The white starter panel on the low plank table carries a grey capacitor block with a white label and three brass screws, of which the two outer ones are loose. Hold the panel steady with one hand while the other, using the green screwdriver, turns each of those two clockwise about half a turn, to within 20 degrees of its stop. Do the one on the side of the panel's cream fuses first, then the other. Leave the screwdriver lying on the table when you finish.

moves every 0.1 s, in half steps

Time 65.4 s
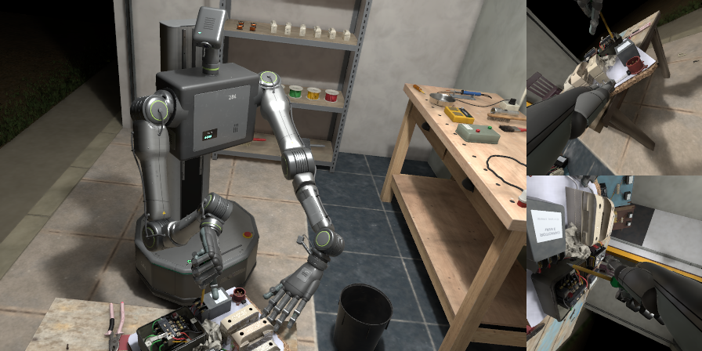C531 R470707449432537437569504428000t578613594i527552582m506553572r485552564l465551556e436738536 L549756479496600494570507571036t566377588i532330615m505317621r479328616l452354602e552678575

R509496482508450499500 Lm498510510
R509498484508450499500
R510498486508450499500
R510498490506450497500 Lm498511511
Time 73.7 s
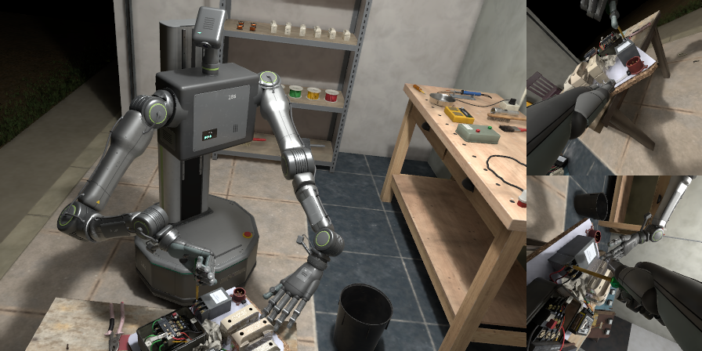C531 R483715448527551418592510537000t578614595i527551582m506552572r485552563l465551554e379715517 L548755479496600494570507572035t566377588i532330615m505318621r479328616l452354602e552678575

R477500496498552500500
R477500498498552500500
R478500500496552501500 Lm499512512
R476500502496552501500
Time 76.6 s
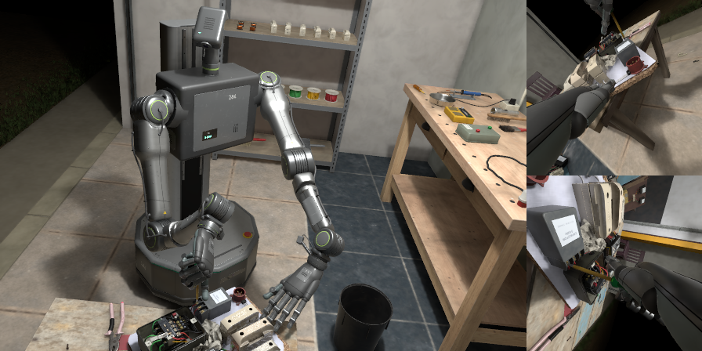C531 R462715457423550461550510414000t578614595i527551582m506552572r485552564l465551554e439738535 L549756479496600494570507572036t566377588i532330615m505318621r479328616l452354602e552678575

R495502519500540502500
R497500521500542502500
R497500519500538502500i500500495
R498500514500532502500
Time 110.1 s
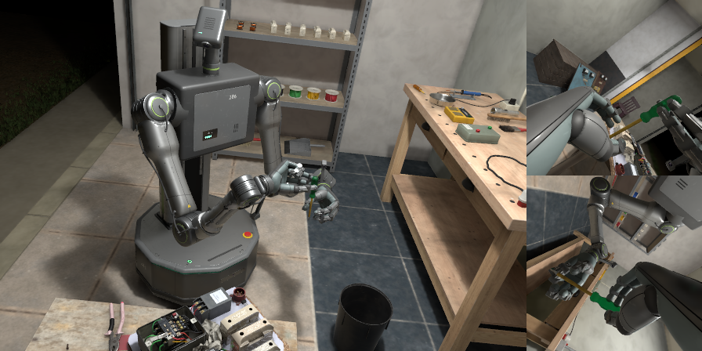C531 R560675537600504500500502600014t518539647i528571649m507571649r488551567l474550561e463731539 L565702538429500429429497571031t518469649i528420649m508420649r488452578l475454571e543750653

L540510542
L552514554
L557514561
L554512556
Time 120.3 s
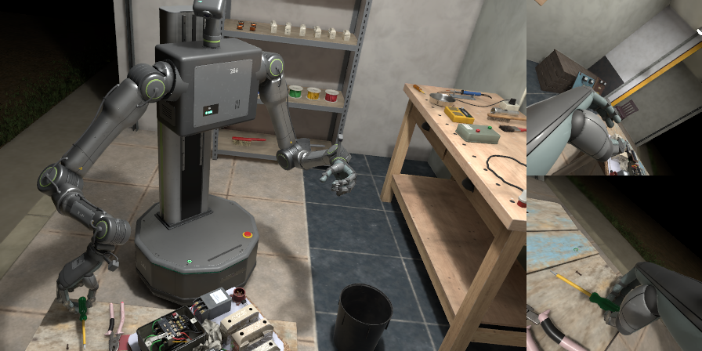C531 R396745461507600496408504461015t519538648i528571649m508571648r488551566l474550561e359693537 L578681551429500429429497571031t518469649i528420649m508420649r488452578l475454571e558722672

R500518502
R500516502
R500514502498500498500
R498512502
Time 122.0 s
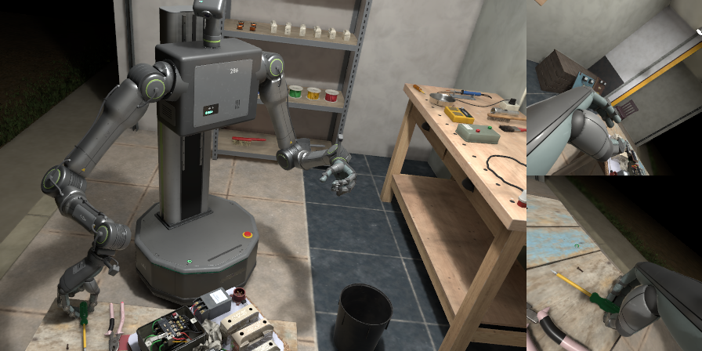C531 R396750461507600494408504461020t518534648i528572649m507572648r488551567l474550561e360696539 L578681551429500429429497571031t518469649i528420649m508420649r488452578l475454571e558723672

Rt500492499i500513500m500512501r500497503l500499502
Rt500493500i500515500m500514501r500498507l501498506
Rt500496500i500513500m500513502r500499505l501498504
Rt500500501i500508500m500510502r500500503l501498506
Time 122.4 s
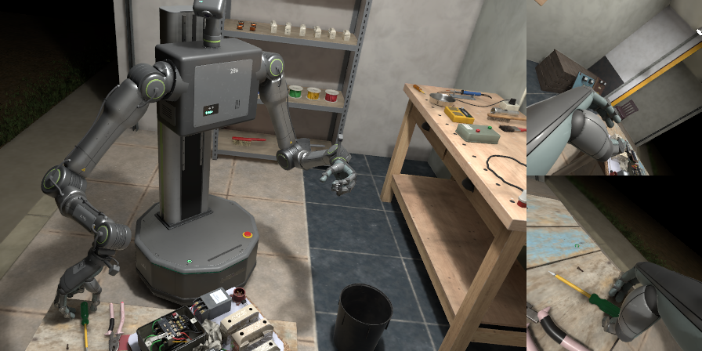C531 R396750461507600494408504461040t518527647i528587648m507583647r488549573l474547566e360696539 L578681551429500429429497571031t518469649i528420649m508420649r488452578l475454571e558723672

Ri500504501m500508503r500500502l501499505
Ri500498501r500500502
Rt500501500i500495501r500500502
Ri501494500r500500502l500500501
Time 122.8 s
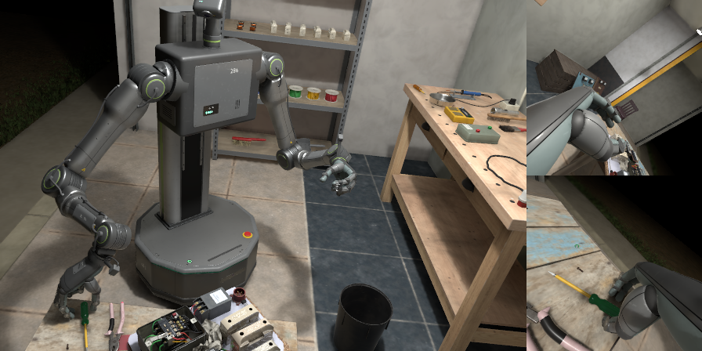C531 R396750461507600494408504461040t518528648i528587649m507585648r488549575l475546570e360696539 L578681551429500429429497571031t518469649i528420649m508420649r488452578l475454571e558722672

Ri501494500m500505503r500500502
Rr500500502
Ri500499500m501504503r500500502
Rr500499502
Ri499501500
Rm500504503
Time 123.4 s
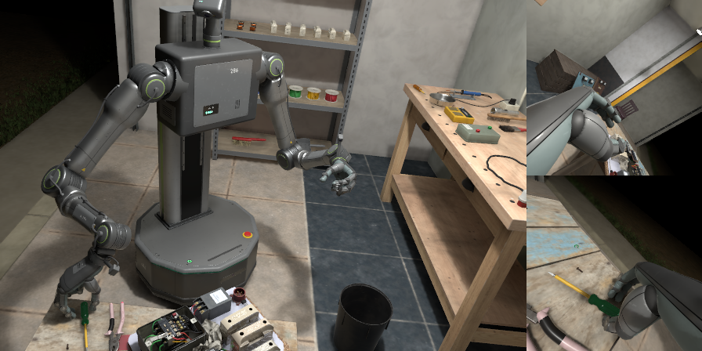C531 R396750461506600494408504461036t518529648i528582649m508584649r488548579l474546571e360696539 L578681551429500429429497571031t518469649i528420649m508420649r488452578l475454571e558722672

Ri500501500
R500498502
R501490504
R501470506
R499446508498500502500m500503501
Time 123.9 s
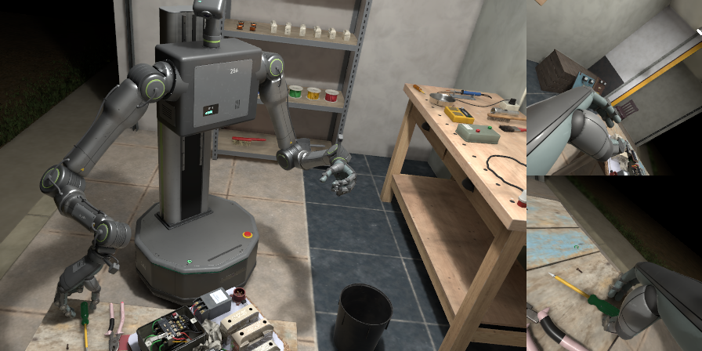C531 R396748461507600494408504461039t518529648i528583649m508587652r488548579l474546571e360695539 L578681551429500429429497571031t518469649i528420649m508420649r488452578l475454571e558723672

R499418516497500505500m500498499
R497402527495500509500m500496498
R495410531496498511500m500496498
R496438525
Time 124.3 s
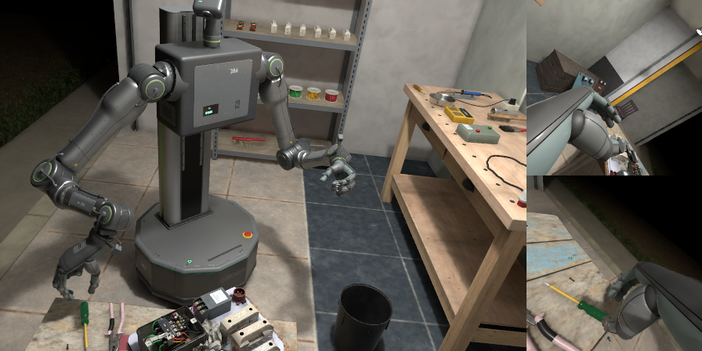C531 R395735464503600492408500461037t518529648i528583649m508584650r488548579l474546571e355689536 L578681551429500429429497571031t518469649i528420649m508420649r488452578l475454571e558722672

hold
R501488506
R500494502
hold
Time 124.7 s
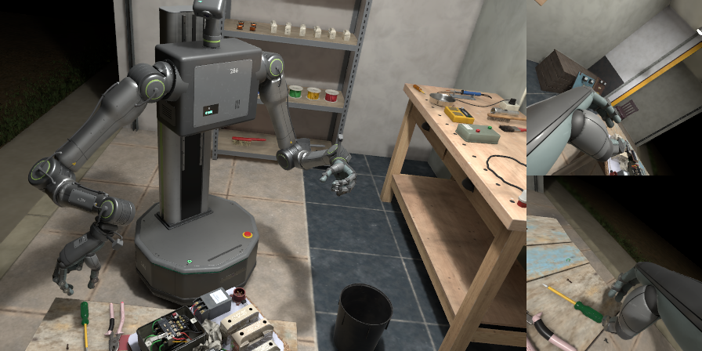C531 R395732466501600492408498461036t518529648i528583649m507583649r488548579l474546571e354687535 L578681551429500429429497571031t518469649i528420649m508420649r488452578l475454571e558722672

hold
R500498502498500500500
hold
R500498502
hold
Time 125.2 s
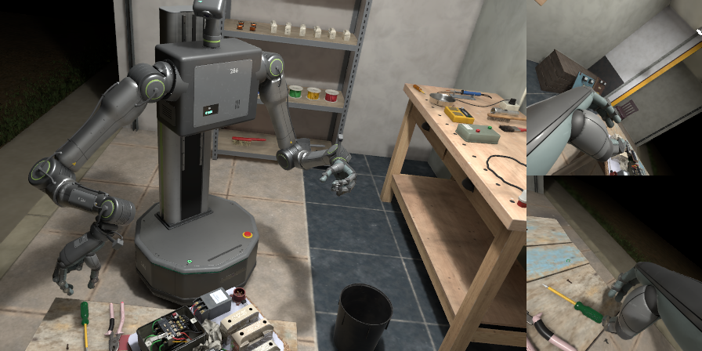C531 R395731466501600491408497461036t518529648i528583649m507583649r488548579l474546571e354688535 L578681551429500429429497571031t518469649i528420649m508420649r488452578l475454571e558722672

hold
hold
hold
hold
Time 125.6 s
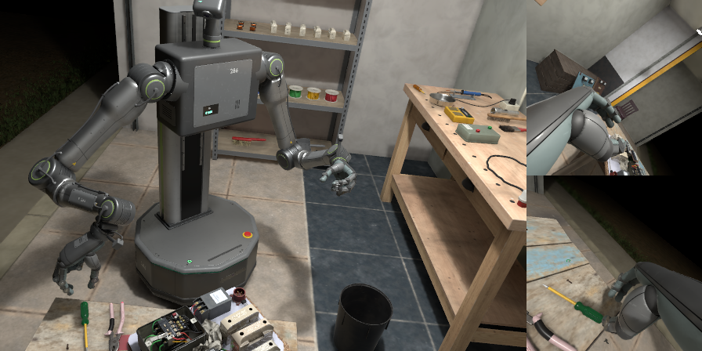C531 R395731466501600491408497461036t518529648i528583649m507583649r488548579l474546571e354688535 L578681551429500429429497571031t518469649i528420649m508420649r488452578l475454571e558722672

hold
hold
hold
hold
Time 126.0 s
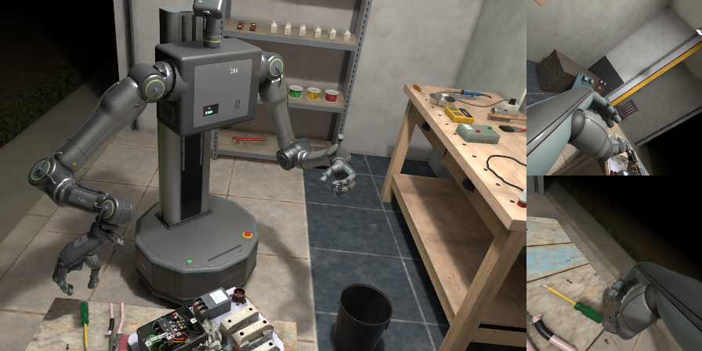C531 R395731466501600491408497461036t518529648i528583649m507583649r488548579l474546571e354688535 L578681551429500429429497571031t518469649i528420649m508420649r488452578l475454571e558722672

done
